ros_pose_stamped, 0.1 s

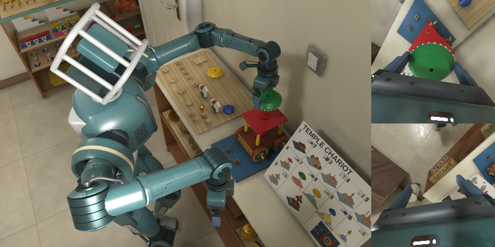R 392 -277 345, 0 0 -100, 0 100 0, 110. L 540 199 305, 0 0 -100, 46 89 0, 109. Base. Camera 432 -731 1238, -14 64 -76, 99 11 -9
right_pose: {position: {x: 0.3923, y: -0.2767, z: 0.3449}, orientation: {x: 0.000, y: -1.000, z: 0.000, w: 0.000}}
right_gripper: {position: 0.1100}
left_pose: {position: {x: 0.5404, y: 0.1991, z: 0.3051}, orientation: {x: 0.238, y: 0.971, z: -0.001, w: 0.001}}
left_gripper: {position: 0.1087}
base: {forward: 0.0000, left: 0.0000, turn_left: 0.000}

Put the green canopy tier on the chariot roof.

right_pose: {position: {x: 0.3922, y: -0.2767, z: 0.3449}, orientation: {x: 0.000, y: -1.000, z: 0.000, w: 0.000}}
left_pose: {position: {x: 0.5404, y: 0.1992, z: 0.3001}, orientation: {x: 0.238, y: 0.971, z: -0.002, w: 0.001}}
left_gripper: {position: 0.1000}
base: {forward: 0.0001, left: 0.0000, turn_left: 0.000}
